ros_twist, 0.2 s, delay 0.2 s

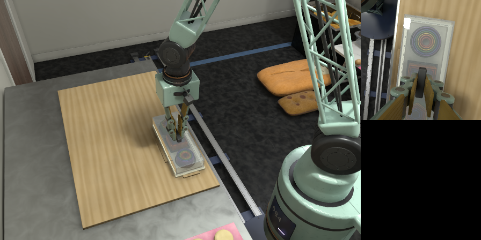R 391 -337 85, 0 0 -100, 100 0 0, 15. Base. Camera 683 443 925, -27 -68 -68, -93 35 1

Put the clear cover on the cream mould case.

twist: {linear: {x: 0.000, y: 0.000, z: 0.000}, angular: {x: 0.00, y: 0.00, z: 0.00}}
gripper: {position: 0.025}
cmd_vel: {linear: {x: 0.000, y: 0.000}, angular: {z: 0.00}}
